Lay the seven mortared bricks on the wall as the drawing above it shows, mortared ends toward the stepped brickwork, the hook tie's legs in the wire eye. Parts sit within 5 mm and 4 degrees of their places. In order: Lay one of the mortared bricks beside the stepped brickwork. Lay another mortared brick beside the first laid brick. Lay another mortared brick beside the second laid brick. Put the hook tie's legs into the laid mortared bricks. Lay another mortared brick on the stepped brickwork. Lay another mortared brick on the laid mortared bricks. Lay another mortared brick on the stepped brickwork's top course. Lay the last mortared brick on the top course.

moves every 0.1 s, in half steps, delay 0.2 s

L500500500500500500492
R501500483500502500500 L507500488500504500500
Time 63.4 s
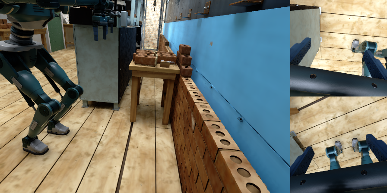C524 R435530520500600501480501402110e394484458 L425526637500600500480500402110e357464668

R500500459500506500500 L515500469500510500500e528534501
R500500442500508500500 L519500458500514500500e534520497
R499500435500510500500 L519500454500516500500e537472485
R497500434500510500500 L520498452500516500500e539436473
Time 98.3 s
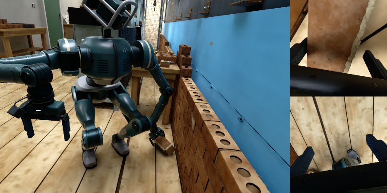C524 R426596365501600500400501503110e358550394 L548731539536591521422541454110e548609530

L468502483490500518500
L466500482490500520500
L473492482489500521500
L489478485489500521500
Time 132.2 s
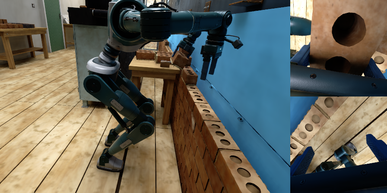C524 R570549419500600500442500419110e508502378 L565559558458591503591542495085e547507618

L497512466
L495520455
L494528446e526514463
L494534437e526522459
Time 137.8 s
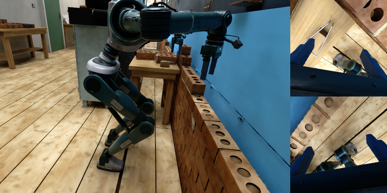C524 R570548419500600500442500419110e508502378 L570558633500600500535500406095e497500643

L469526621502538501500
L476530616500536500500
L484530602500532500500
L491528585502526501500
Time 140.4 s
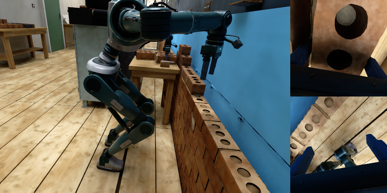C524 R570548419500600500442500419110e508502378 L562585676500600500494500400095e500503643

hold
L500502500
L500500500500500500475
hold
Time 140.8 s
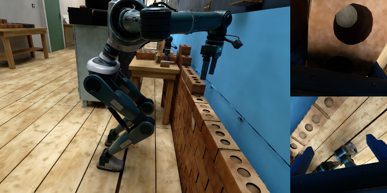C524 R570548419500600500442500419110e508502378 L562587676500600500494500400095e501504643

hold
hold
hold
hold
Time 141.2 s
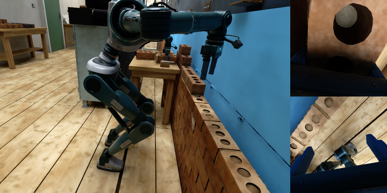C524 R570548419500600500442500419110e508502378 L562587676500600499494499400085e501504643

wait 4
L500496500494500500500
L499492497487500501500
L499486491478500502500
L498480484469500502500
L498476478464500503500
L501470477462498504500
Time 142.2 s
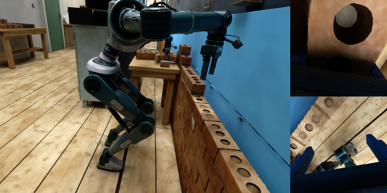C524 R570548419500600500442500419110e508502378 L561586676500600491493491401085e504505642

L503464473464500503500
L502456468469500502500
L501442466476498501500
L500420459478498500500
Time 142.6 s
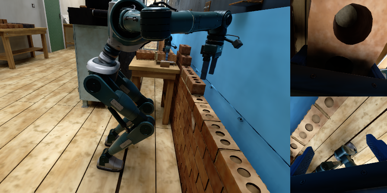C524 R570548419500600500442500419110e508502378 L561582670497594465493465407085e511508640

L494412446485500500500
L490418431494502500500
L486430418498512499500
L487434410499522497500
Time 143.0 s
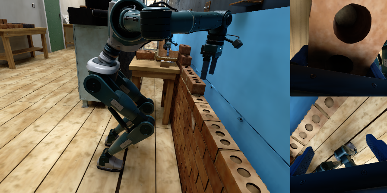C524 R570548419500600500442500419110e508502378 L561570660497589454494453412085e501503643

L493444402498530499500
L496458394498534499500
L501474388498536499500
L504484387498536499500
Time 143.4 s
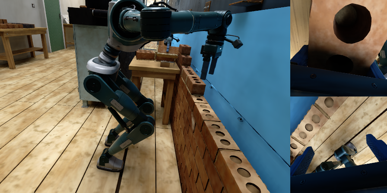C524 R570548419500600500442500419110e508502378 L558560640489589455479454414085e493500644

L508490386498536499500
L508494386498536499500
L510496387498536499500
L509500389497536501500e562514491
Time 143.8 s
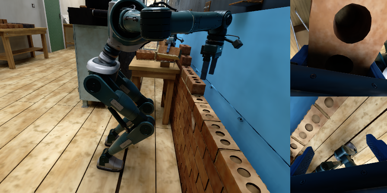C524 R570548419500600500442500419110e508502378 L558560616478589460457454422085e498501643

L511502390497536501500e573512485
L512502388498536499500e578510478
L512500388498536499500e583512472
L509502389498536499500e590518461
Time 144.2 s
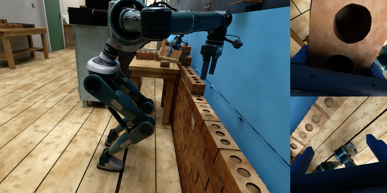C524 R570548419500600500442500419110e508502378 L560563593467588467438453437085e513504640

L511500390500534500500e593516452
L511498390500534500500e592514445
L511496390498534499500e593514432
L511496390497536501500e590514423
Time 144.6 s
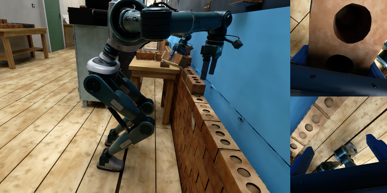C524 R570548419500600500442500419110e508502378 L561567569460589477424454455085e532508630

L512496388499536502500e590512409
L513494391500534500500e582508402
L512492392499534497500e570506399
L512490397500532496500e559500399
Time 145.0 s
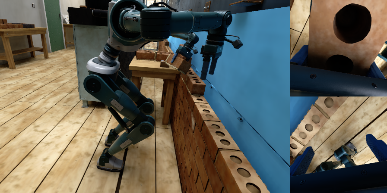C524 R570548419500600500442500419110e508502378 L563569545454588489415453477085e551512611

L510488407500528496500e545500406
L510486424500524494500e533496421
L509486441498518495500e523492440
L509486458499514497500e515494454
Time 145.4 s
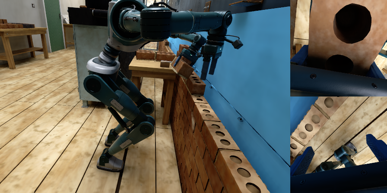C524 R570549419500600500442500419110e508502378 L566569524456590500410456497085e561513591

L507486479e506498474
L503486493e502492494
Le501492503
L502486501
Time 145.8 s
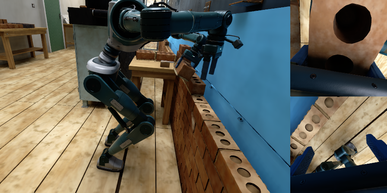C524 R570548419500600500442500419110e508502378 L567569517458591503410458505085e563513584

hold
hold
L500486500
hold
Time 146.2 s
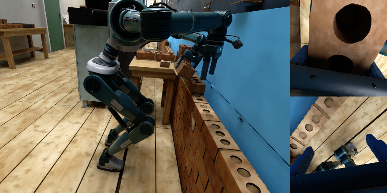C524 R570549419500600500442500419110e508502378 L567569517458591503410458505085e563512585

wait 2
L497492486499500502500
L493498469
L489504452
L487508443499500502500e506512448
L484514428e505512435
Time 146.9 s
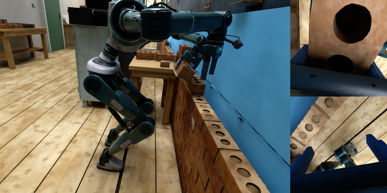C524 R570549419500600500442500419110e508502378 L565571511457590502410457505085e564514580

L482518419e503514425
L481520416e499512424
L481520416e494514420
L482518417e489514417
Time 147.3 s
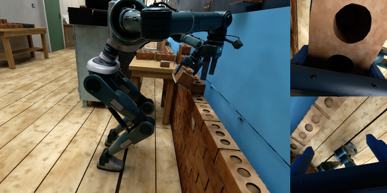C524 R570549419500600500442500419110e508502378 L561578495456590502410456505085e564518564

L484518418e483516415
L492520419e478512413
L508520428e473508413
L541512459e477498436
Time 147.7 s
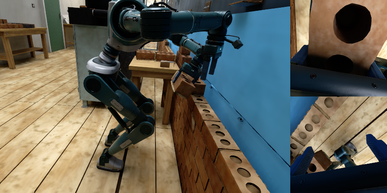C524 R570549419500600500442500419110e508502378 L558585477456590502410456505085e560523546

L571504495e484492454
L583500515500498496500e489492465
L576498514500500494500e485488463
L572502508500500480500e493486471
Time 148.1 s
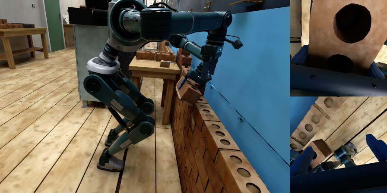C524 R570549419500600500442500419110e508502378 L570590473457590501410457505085e556523534

L576504504500500468500e498484488
L575502503498500462500e509484504
L569502505498500462500e514490514
L552500511499500467500e520490530
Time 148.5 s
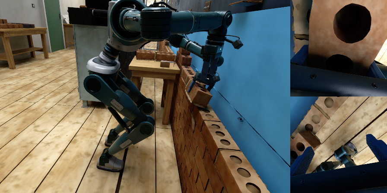C524 R570549419500600500442500419110e508502378 L585594473475597500403475505085e555521531

L533498514501500472500e521488537
L514496512500502480500e521480537
L503494508499502487500
L500494506499500491500
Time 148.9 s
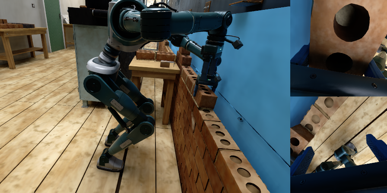C524 R570549419500600500442500419110e508502378 L592597475495600500400495505085e558520537

L500496504
L502500505
L500504504
L500506504
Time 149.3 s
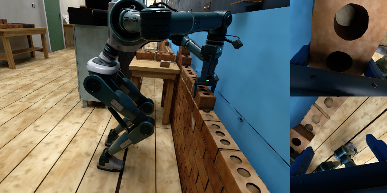C524 R570548419500600500442500419110e508502378 L592597476499600499400499506085e559520538

hold
hold
L498494504
L499486502
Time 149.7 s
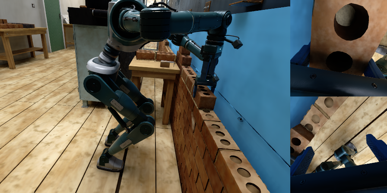C524 R570549419500600500442500419110e508502378 L592597475499600499400499506085e559520538

L501484503
L504484502
L504488502
L504494502
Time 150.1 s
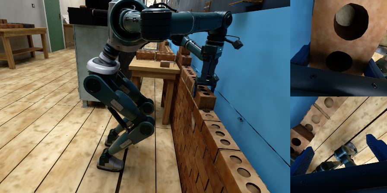C524 R570549419500600500442500419110e508502378 L592597476498600499400498505085e559520539

L504500502
L504504502
L504506502
hold
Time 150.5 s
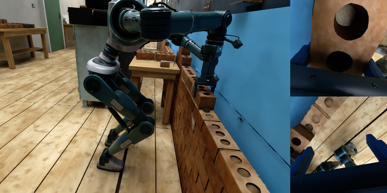C524 R570548419500600500442500419110e508502378 L592597476499600499400499505085e559520538

hold
L501500503502500501509
L499510502501500498516
L499508502
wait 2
